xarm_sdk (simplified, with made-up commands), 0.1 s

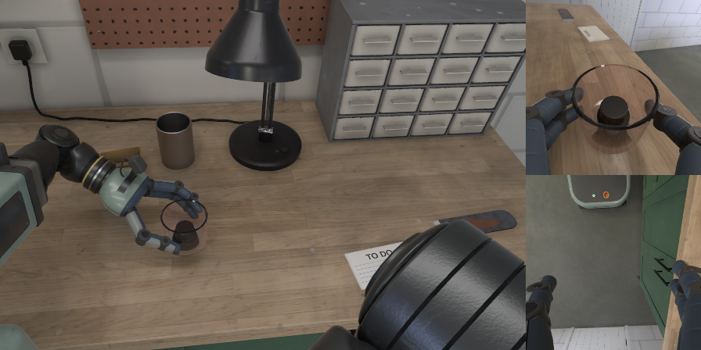R 474 95 1161, 0 0 -100, 0 100 0, 126, tips 0 -75 146, 12 74 147, -12 74 147. L 328 491 978, 81 -37 -46, -39 -92 7, 71, tips 0 46 146, 12 -42 146, -12 -44 146. Camera 387 38 1547, 11 70 -70, 99 -12 4
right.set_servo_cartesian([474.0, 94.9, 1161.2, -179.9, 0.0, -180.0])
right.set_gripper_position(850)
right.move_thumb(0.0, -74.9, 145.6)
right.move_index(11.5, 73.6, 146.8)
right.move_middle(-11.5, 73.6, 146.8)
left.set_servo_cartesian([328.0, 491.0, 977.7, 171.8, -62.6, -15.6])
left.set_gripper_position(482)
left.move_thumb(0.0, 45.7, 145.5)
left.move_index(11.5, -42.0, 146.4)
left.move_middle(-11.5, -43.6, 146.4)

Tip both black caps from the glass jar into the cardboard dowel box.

right.set_servo_cartesian([473.9, 94.8, 1161.2, -179.9, 0.0, -180.0])
left.set_servo_cartesian([308.6, 516.1, 1000.2, 160.3, -57.8, 1.9])
left.set_gripper_position(382)
left.move_thumb(0.0, 31.9, 144.6)
left.move_index(11.5, -30.8, 145.6)
left.move_middle(-11.5, -31.4, 145.6)
